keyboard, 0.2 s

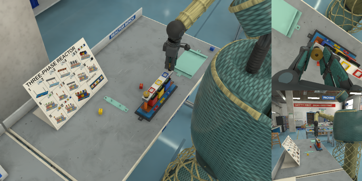R 191 1062 1060, 0 100 0, -35 0 -94, 28. Base. Camera 1253, 0 77 64, 100 0 0

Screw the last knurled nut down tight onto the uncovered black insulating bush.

> f5 x12
